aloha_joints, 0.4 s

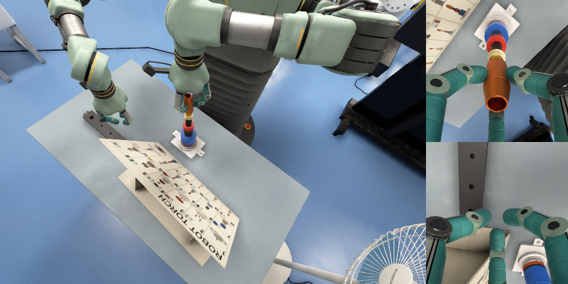R joints 94 45 -99 98 -119 101 58, 514 -257 130, -1 0 -100, -80 60 0, 16, tips 0 -16 147, 14 8 146, -14 8 147. L joints 117 7 -101 93 -94 99 -75, 443 -39 280, 0 0 -100, -59 -81 0, 21, tips 0 18 146, 16 -10 146, -15 -10 145. Torso joints 320. Base. Camera 746 103 744, -43 -6 -90, -39 91 12
[2.034, 0.125, -1.757, 1.622, -1.644, 1.725, -1.307, 0.15, 0.000, 0.018, 0.146, 0.016, -0.010, 0.146, -0.015, -0.010, 0.145, 1.640, 0.791, -1.725, 1.710, -2.083, 1.764, 1.017, 0.11, 0.000, -0.016, 0.147, 0.014, 0.008, 0.146, -0.014, 0.008, 0.147, 0.320, 0.000, 0.000, 0.000]

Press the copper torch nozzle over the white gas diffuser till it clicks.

[2.013, 0.126, -1.764, 1.637, -1.658, 1.705, -1.284, 0.05, 0.000, -0.003, 0.134, -0.012, 0.007, 0.127, 0.009, 0.004, 0.129, 1.640, 0.791, -1.725, 1.711, -2.083, 1.763, 1.017, 0.11, 0.000, -0.016, 0.147, 0.014, 0.008, 0.146, -0.013, 0.008, 0.147, 0.320, 0.000, 0.000, 0.000]
